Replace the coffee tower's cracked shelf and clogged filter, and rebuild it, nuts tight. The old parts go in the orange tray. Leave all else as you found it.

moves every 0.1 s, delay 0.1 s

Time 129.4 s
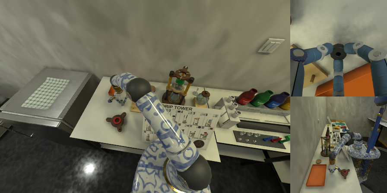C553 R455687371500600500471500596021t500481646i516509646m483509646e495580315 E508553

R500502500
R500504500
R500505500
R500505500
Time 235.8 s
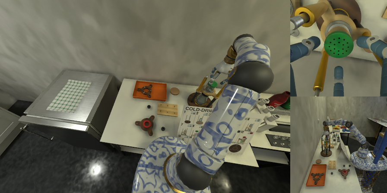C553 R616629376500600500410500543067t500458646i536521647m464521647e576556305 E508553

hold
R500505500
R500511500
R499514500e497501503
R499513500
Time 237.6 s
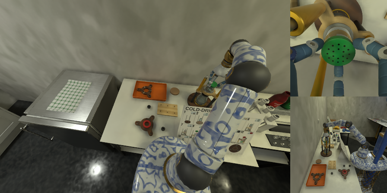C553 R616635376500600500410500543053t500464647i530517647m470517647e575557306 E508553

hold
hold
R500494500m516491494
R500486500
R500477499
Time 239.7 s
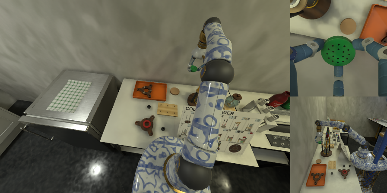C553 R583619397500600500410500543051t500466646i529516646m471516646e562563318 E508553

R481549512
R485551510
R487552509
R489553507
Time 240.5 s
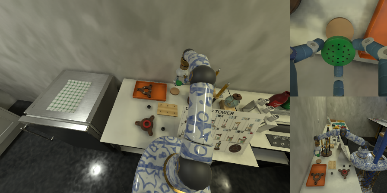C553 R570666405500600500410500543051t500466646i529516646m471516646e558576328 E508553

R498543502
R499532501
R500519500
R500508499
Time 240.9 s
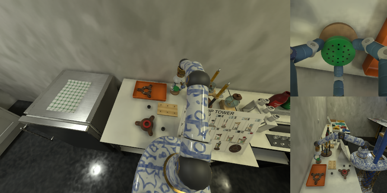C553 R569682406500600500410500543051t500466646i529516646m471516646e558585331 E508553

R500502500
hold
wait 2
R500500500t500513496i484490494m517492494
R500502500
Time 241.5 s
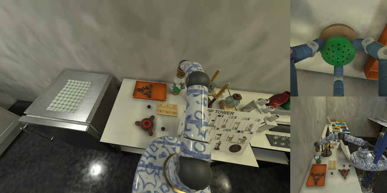C553 R569684406500600500410500543051t500466646i529516646m471516646e558586332 E508553

R500504500
R500505500
R500505500
R500504500
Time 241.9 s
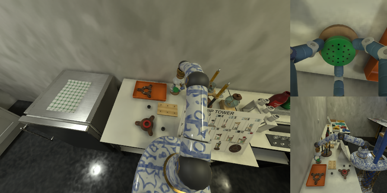C553 R569685406500600500410500543051t500466646i529516646m472517646e558587332 E508553

R500503500
R500503500
hold
hold
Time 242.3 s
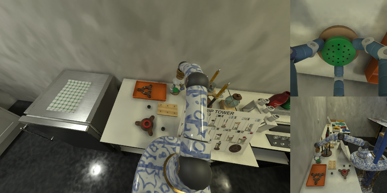C553 R569687406500600500410500543051t500466646i529516646m472517646e558588333 E508553

R500500500t500510497i487493496m512493496
R500499500500499500500t500503499i496497499m504497499
Rt500499500i501500500m499500500
Rt500499500i501500500m499501500
Rt500498500i501501500m499501500
Rt500498500i502501500m498501500
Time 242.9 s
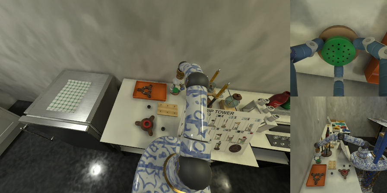C553 R569687406500600500409500542055t500464646i531517647m470518647e558588333 E508553

Rt500494500i506503500m494503500
Rt500495500i505503500
Rt500497500
R500499500
R500494500
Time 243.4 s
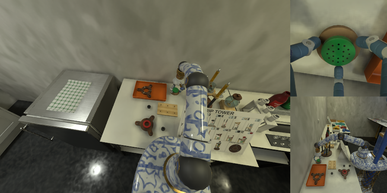C553 R569687406500600500409500542066t500458646i536520647m465521647e558588333 E508553

R500487500i500501500
R500478499
R501469499t500502500i497499500m502499500
R502459498t500508500i493496500m507496500
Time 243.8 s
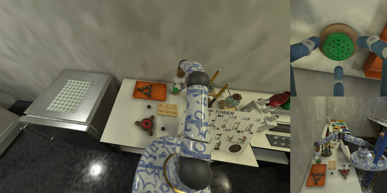C553 R569681406500600501409500542067t500458646i536521647m464521647e558585331 E508553

R504451496t500511500i490494500m510494500
R507446494t500511500i489494500m510494500
R510445493t500511500i489494500m510494500
R513447492t500511500i489494500m510494500
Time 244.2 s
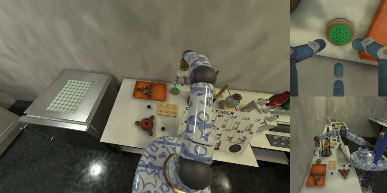C553 R571662405500600501409500542047t500469646i527516647m472516647e558575327 E508553

R515448490t500511500i489494500m510494500
R517449488t500511500i489493500m511494500
R520451487t500501500i497498499m503498499
R523453485t500505498i492495496m508495496
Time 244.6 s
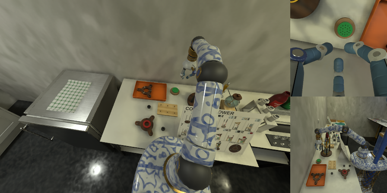C553 R577640401500600501409500542021t500482646i515509647m484510647e560566321 E508553

R526455483t500503500i497498500m504498500
R529456481i498499501m503499501
R531459480t500502501m501500502
R534464478t500502499i496498498m503498498
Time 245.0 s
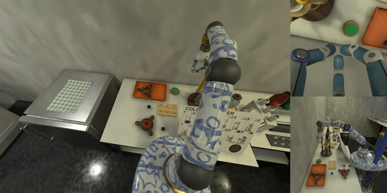C553 R588620394500600501409499542010t500486646i510506646m489506646e564560315 E508553

R537468477t500508496i489494494m510494494
R539475475t500501500i498499499m502499499
R539484475t500504499i495497498m505497498
R533495479i496498498
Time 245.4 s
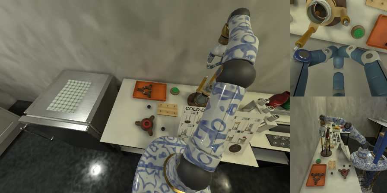C553 R603606384500600501409499542000t500490644i506503644m493504644e570558310 E508553

R527505483t500498502i504502502m497502502
R518517488t500497502
R512525492
R506533496
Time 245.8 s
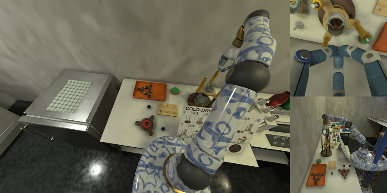C553 R615608377499600500409499542005t500489646i509504646m491505646e575556306 E508553

R502537499
R500538501e497500502
R499536501500501500500
R499527501
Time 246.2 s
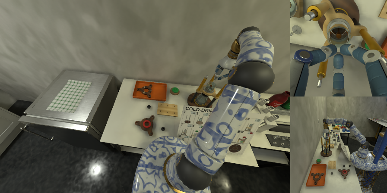C553 R616623376500600500409500542008t500488647i510505647m490506646e575556305 E508553

R500518500
R500509499
hold
R500499500
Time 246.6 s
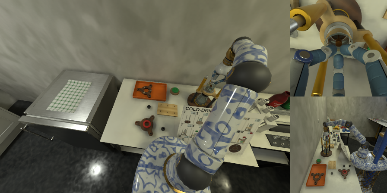C553 R616632376499600500410499543008t500488647i510506647m490506646e575556306 E508553

hold
R500500500
R500504499
R501507499
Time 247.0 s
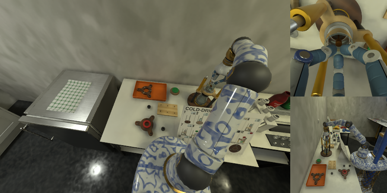C553 R616632376499600500410499543008t500488647i510506647m490506646e575556306 E508553

R501510500
R500512500
R500512500
R500511500
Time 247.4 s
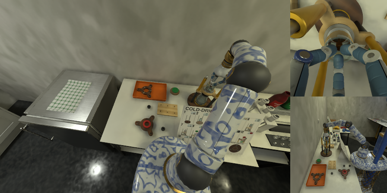C553 R616636375499600500410499543008t500488647i510506647m490506646e576557306 E508553

R500511500
R499512500i502501501
R500511500t500505500i502502501
hold
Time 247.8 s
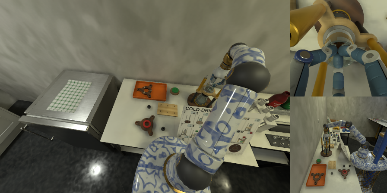C553 R617638376500600501410499543003t500489646i507504645m492504645e576557307 E508553

Rt500505500
Rt500512492i486492491m515492491
Rt500525481i471483474m530483474
Rt500533471i462478457m539478457
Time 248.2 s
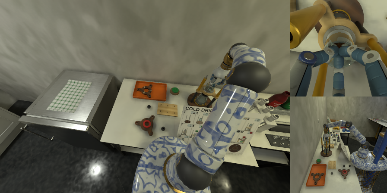C553 R617638376499600501410499543001t500493647i507505645m492505645e576557307 E508553

Rt500531473
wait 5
R500508500
R500505500
R500501500
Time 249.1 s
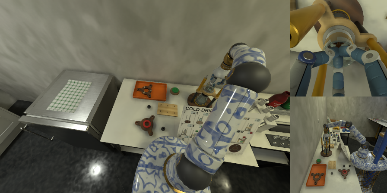C553 R617638376499600501410499543000t500494645i507504645m492504645e576557307 E508553

R500497500
R500493500
R500490500
R500490500
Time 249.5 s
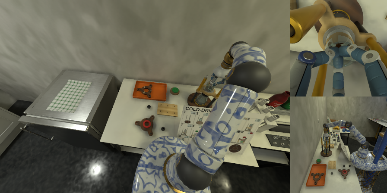C553 R616637375499600500410499543000t500495645i507504645m492504645e576557306 E508553

R500490500
R500489500
R500489499
R500491500
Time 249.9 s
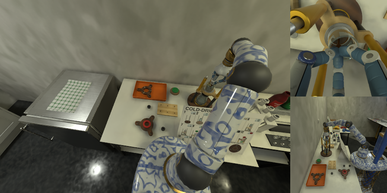C553 R616632375499600500410499543000t500494645i507504645m492504645e575556306 E508553

R500493500
R500496500
hold
hold
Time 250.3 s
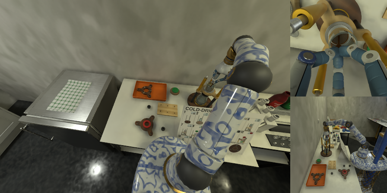C553 R616630375499600500410499543000t500494645i507504645m492504645e575556305 E508553

hold
Rt500528477i465480463m536480463
Rt500513489i479488482m522488482
Rt500494499i500501498m501501498
Rt500487502i509506502m492506501
Rt500486503i511508503m490508503
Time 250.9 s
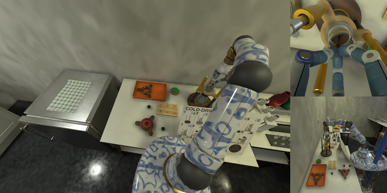C553 R616630375499600500410499543001t500491644i507503643m492503644e575556305 E508553

Rt500491502i510506503m491506503
Rt500497501i504502501m496502501
hold
Rt500501500
hold
